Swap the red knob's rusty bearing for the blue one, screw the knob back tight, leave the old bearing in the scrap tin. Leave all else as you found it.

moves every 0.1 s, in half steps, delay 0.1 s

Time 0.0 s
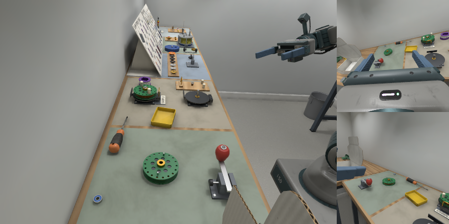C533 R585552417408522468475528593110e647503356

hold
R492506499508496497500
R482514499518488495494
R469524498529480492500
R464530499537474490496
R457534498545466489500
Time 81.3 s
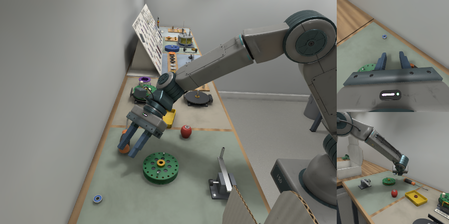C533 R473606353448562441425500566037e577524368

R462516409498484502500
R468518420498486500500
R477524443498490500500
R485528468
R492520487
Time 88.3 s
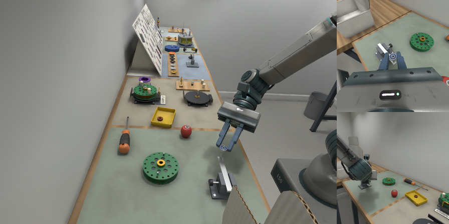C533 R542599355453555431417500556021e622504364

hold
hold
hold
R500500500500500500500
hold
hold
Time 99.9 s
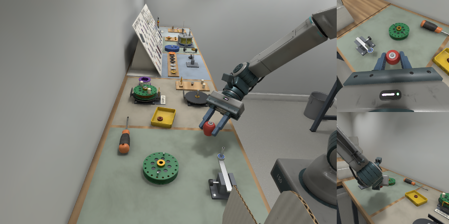C533 R536600376445559441427500568038e618505370

R550470456500484500500
R537478466498486500500
R527482476498490500500
R514490488500494500500
R505496495
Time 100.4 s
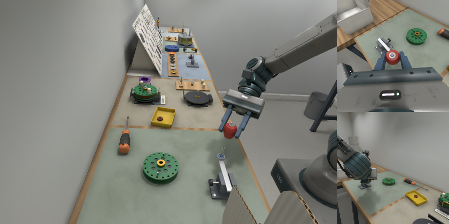C533 R548593365453558433418500557038e628503362

hold
hold
R489500483
R477502465
R469502456
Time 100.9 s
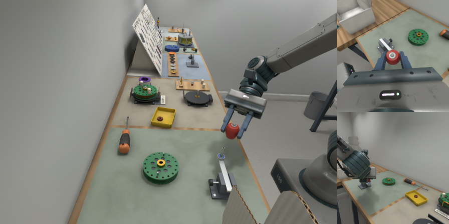C533 R548593363454559433417500556038e629503362

R471502458
R479508469
R487516480
R495524493
R498528498
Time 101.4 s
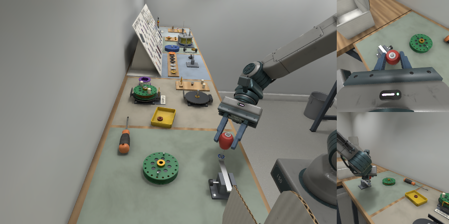C533 R541595354454559433417500556038e627503362

R500530500
R500530500
R502524500
R500516500
R500510502
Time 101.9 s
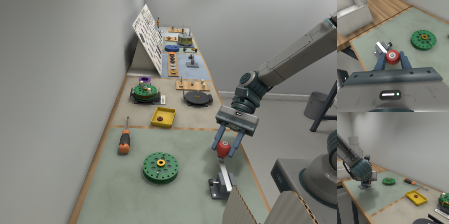C533 R541602354454559433417499556038e621504365

R500508502
hold
hold
R500500500
hold
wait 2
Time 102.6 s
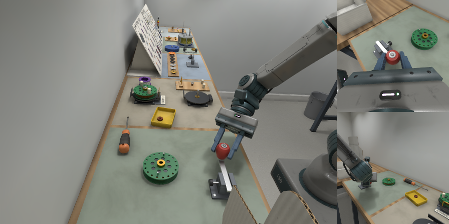C533 R541603354454559433417500556038e620504365

R500500500500500500514
hold
hold
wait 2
R500494500504498497500
R502488500509496493500
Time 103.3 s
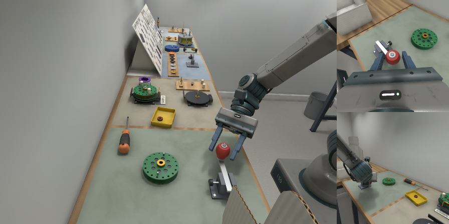C533 R541603354454559433417500556052e620504365

R502486500517494489500
R504490501522492487500
R504492501528490484500
R502492502530488481500
R502490502532488483500
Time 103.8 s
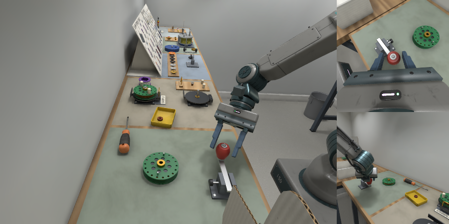C533 R542601354464572441414500551052e625503361

R503490504532490483500
R503488504532490483500
R503488504532488485500
R503490504532488485500
R503488504532488485500
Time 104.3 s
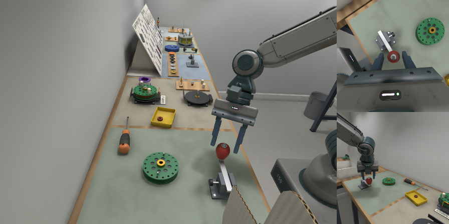C533 R542598355482590461410500543052e628503358

R503488506532490487500
R503488506532490487500
R503486506533490489500
R499488504529490490500
R501490504523492492500
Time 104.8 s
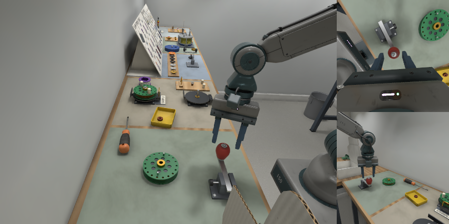C533 R543595356495599487406500534052e626503357

R500492502517490493500
R500496502510460497500
R500500502504418499500
R500500500500390500500
R502500500498382500500
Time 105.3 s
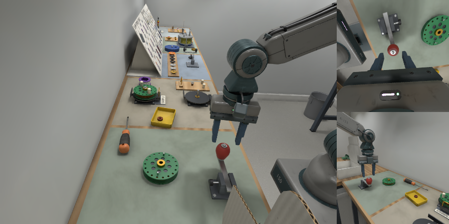C533 R543593357500600500400500504052e625503357

R500500500498380500500
R500500500498380500500
R500500500500382500500
R500500500500382500500
R500500500498382500500
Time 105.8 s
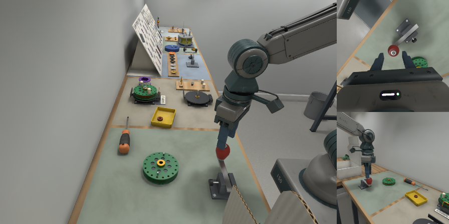C533 R543593357500600500446500416052e625503357

R500500500498382500500
R500500500500382500500
R500500500500380500500
R500500500500380500500
R500500500498382500500
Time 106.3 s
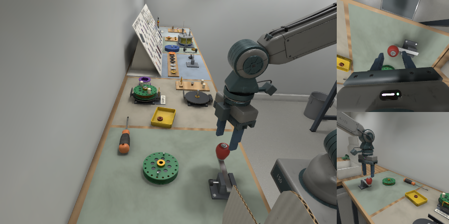C533 R543593357500600500546500411052e625503357

R500500500498382500500
R500498500500382500500
R500500500500380500500
R500500500500380500470
R500500500498382500500
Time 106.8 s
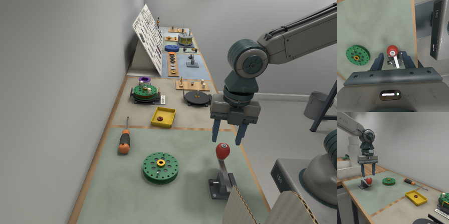C533 R543593357500600500600500495052e625503357

R500500500498386500500
R500500500498418500500
R500500500500462502500
hold
R500500500500500500500
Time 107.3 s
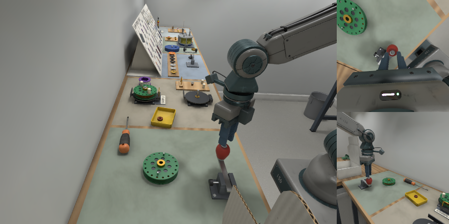C533 R543593357500600500575500567022e625503357

hold
hold
R500506500
R500514498
R500518498
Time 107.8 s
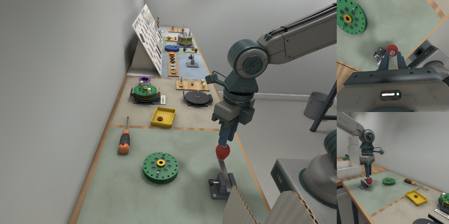C533 R543594357500600500575500567022e625503357

R500516498
R502516500
R502516500
R500518500
R500524500
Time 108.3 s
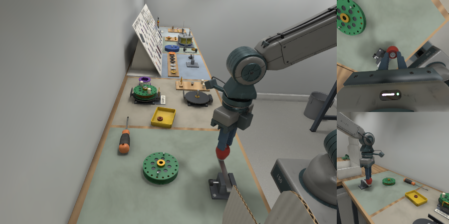C533 R543597356499600500575501567022e623503357

R500526500
R502522502
hold
hold
R502512502
